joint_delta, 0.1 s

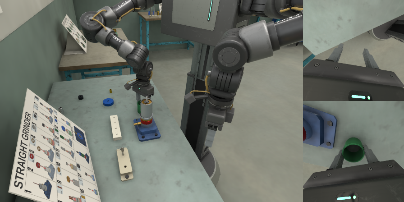R joints 72 12 -121 117 -66 -32 14, 312 -118 42, 1 1 -100, -1 -100 -1, 58. L joints 100 43 -125 122 -62 -8 -84, 419 302 181, 0 0 -100, -94 -35 0, 62. Torso joints 860. Base. Camera 879 464 607, -61 -56 -55, -69 73 2

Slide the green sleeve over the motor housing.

R523497509532479513537497 L500501500500500500500500 B500500500
